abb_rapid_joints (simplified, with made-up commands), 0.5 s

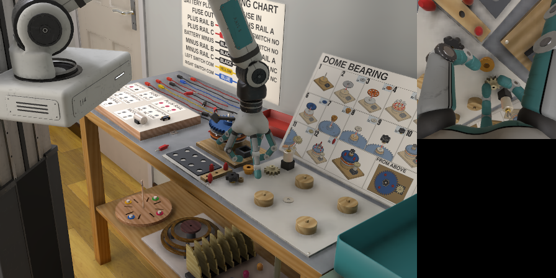R joints -37 51 105 0 24 -3, 460 300 38, 0 0 -100, 76 64 0, 40, tips 0 -28 132, 113 -37 129, 16 23 133, -16 23 133, -113 -37 129. Torso joints 815. Base. Camera 686 -938 682, -24 87 -42, 96 27 0
MoveAbsJ [-36.8,50.9,105.2,-0.4,23.9,-3.0], v10, fine, tool0;
g_MoveTo 39.8;
Set_thumb [0.0,-28.1,132.4];
Set_index [112.6,-37.0,129.3];
Set_middle [16.3,22.6,132.6];
Set_ring [-16.3,22.5,132.5];
Set_little [-113.1,-36.5,128.7];
Set_torso [815.0];
Set_base [0.0,0.0,0.0];

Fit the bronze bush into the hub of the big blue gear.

MoveAbsJ [-36.8,55.7,102.9,-0.4,21.3,-2.8], v80, fine, tool0;
g_MoveTo 30.0;
Set_thumb [0.0,-23.1,132.4];
Set_index [112.7,-37.1,129.2];
Set_middle [13.3,18.6,132.6];
Set_ring [-13.3,18.5,132.5];
Set_little [-113.2,-36.5,128.6];
